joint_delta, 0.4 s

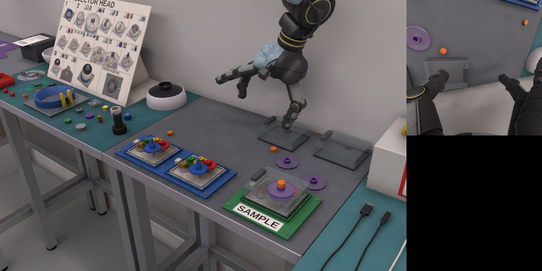R joints 63 59 18 80 2 52 -120, 582 -534 884, 13 30 -94, 38 86 33, 113, tips 0 -69 176, 30 125 157, 0 67 178, -30 125 157. Torso joints 582. Camera -315 -661 1348, 81 26 -52, 28 -96 -5

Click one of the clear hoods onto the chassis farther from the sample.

R501495502500501506501501t500501501i500500500m500500500r500500500
